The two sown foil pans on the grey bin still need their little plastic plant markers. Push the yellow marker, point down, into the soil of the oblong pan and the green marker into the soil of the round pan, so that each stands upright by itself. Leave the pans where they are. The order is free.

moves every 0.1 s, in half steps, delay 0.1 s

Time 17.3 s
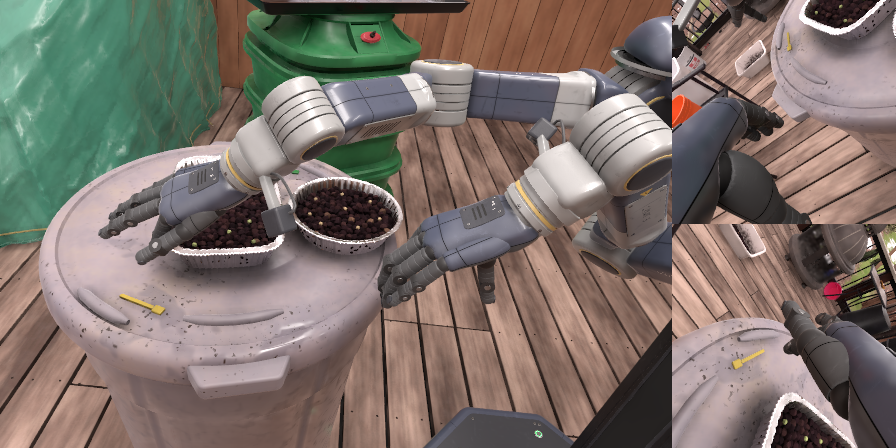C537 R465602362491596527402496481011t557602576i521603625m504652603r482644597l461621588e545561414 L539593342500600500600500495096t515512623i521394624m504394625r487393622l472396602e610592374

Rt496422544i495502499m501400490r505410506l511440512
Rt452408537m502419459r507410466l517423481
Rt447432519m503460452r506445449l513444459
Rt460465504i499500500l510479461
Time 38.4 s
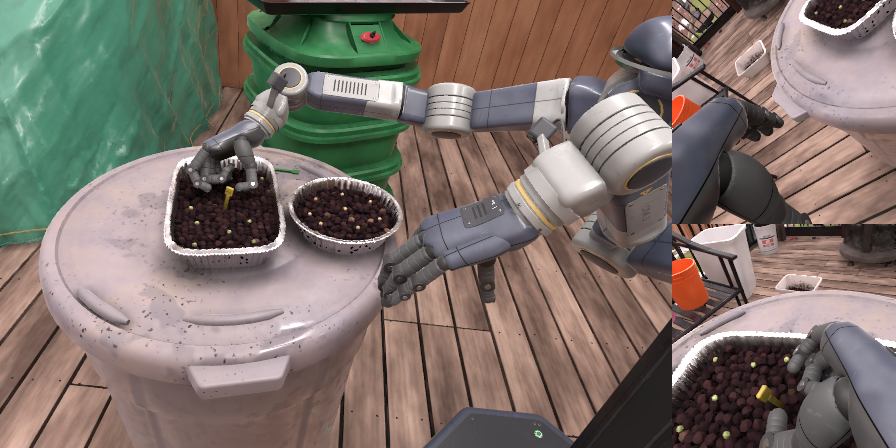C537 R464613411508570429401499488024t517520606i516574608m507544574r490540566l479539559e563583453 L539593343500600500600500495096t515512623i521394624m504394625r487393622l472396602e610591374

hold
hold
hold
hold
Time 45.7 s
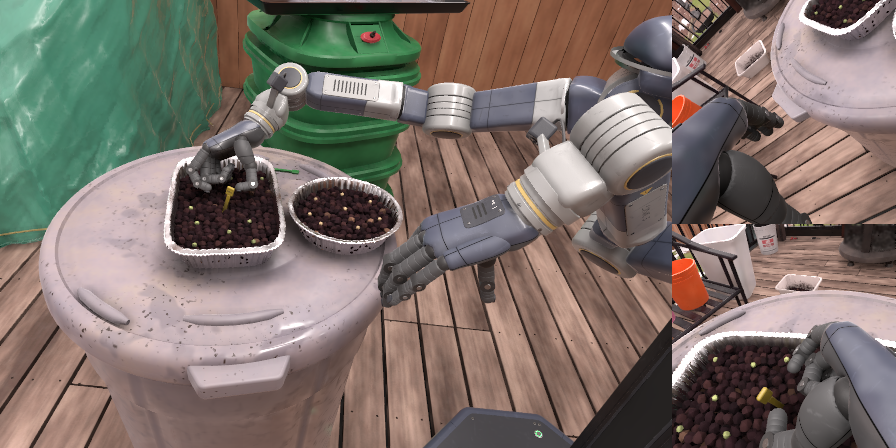C537 R464613411508570429401499488024t517520606i516574608m507544574r490540566l479539559e563583453 L539593343500600500600500495096t515512623i521394624m504394625r487393622l472396602e610591374

hold
R505498496501512510500t500501500i500499499
R510498491499524519500t500503500i501496499m500500498r500500499l500500499
R516496489498528521500i500496500m500499500r500500501l500500501e557544537
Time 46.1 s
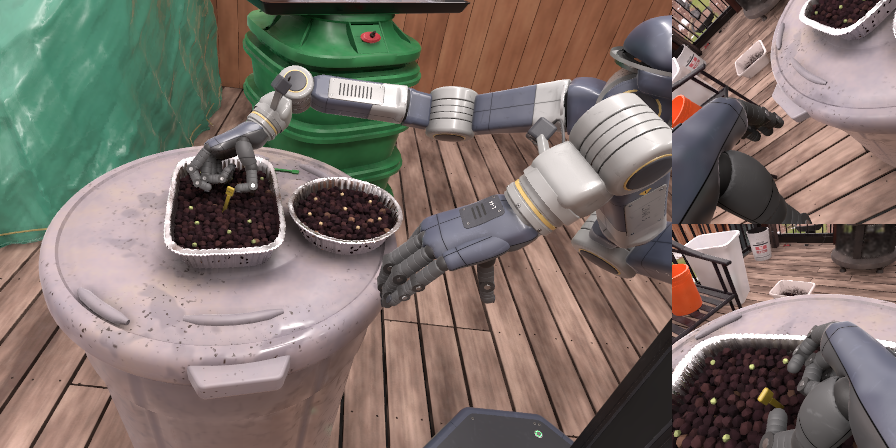C537 R464613411497571429400493497022t517521606i517573607m507544574r490540566l479539559e569588457 L539593343500600500600500495096t515512623i521394624m504394625r487393622l472396602e610591374

R513494488498530521500t500501500i500499500r500501500l500500501
R513496488499530523500t500504499i500497499m500500498r500501498l500500499
R513498488498526521500t500500501i500499500m500501500r499500500l501500500
R508496491500516513500t500501500i500497500m500500499r500499500l500500499
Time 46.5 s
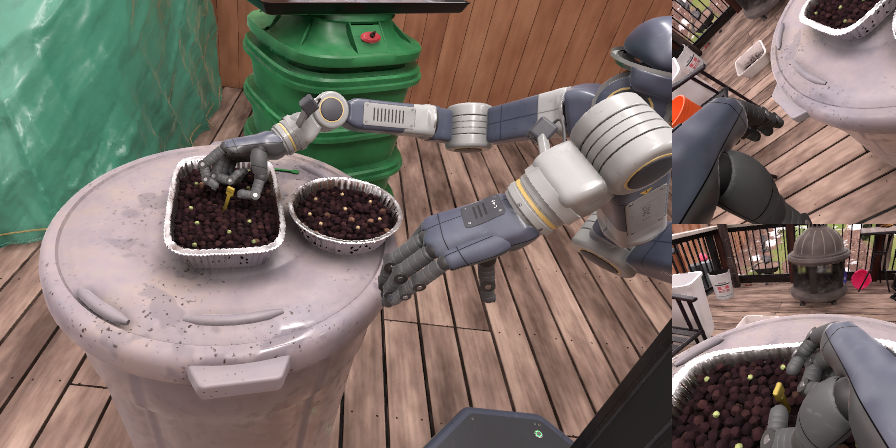C537 R466613409470567432405476518017t517525606i517569607m507544573r490541565l479539559e580596462 L539593343500600500600500495096t515512623i521394624m504394625r487393622l472396602e610591374

Rt500501501i500499501m500500502r500500501l500500501
R501498498500500500500t500502500i500498500m500500501
Rt500501500i500501500
Ri500501500
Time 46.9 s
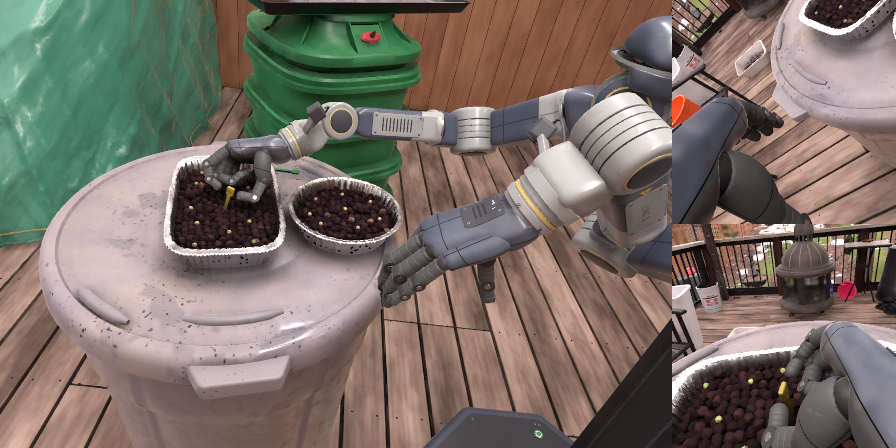C537 R466612408468567433405475520015t517526607i517568607m507544574r490541566l479539560e581596462 L539593343500600500600500495096t515512623i521394624m504394625r487393622l472396602e610591374

Ri500501500
hold
Rt501505500i501495500
hold
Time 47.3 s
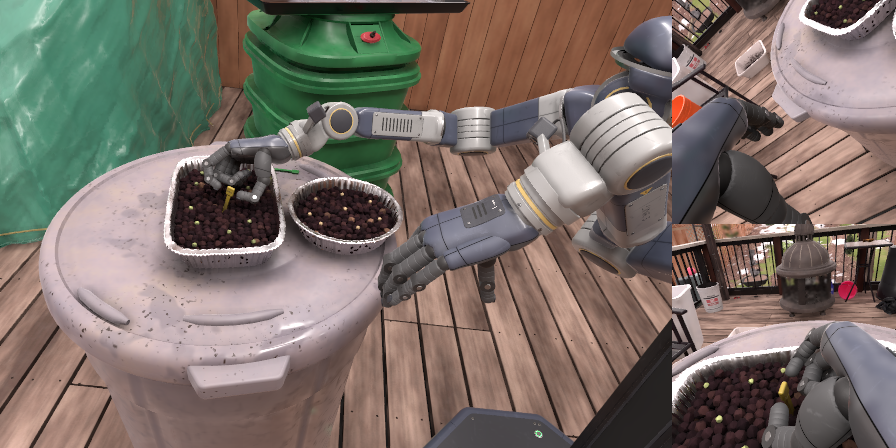C537 R466612408468567433405475520014t517526606i517568608m507544574r490541566l479539560e581596462 L539593343500600500600500495096t515512623i521394624m504394625r487393622l472396602e610591374

hold
Ri500495500
Rt500501500i500495500
Rt500501500i500495500
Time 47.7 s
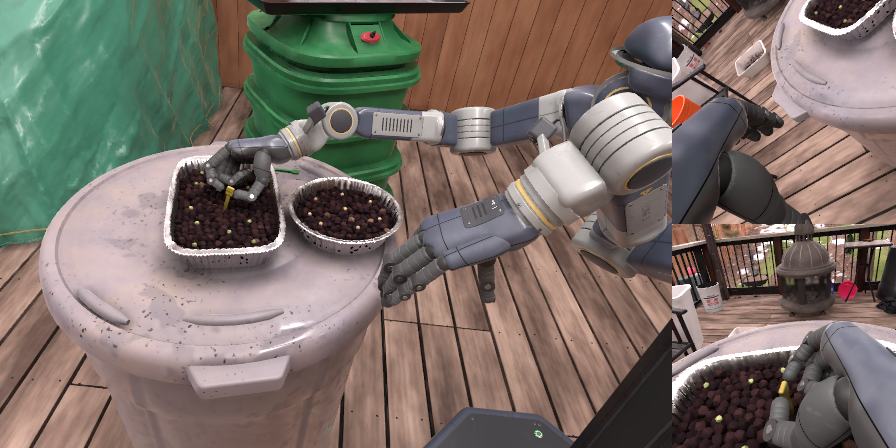C537 R466612408468567433405475520007t518531607i518561608m507544574r490541566l479539560e581596462 L539593343500600500600500495096t515512623i521394624m504394625r487393622l472396602e610591374

Rt500503500i501495500
Rt500504500i501495500
Rt500503500i500498500
Rt501505497i501495497m500500499r500500499l500500499
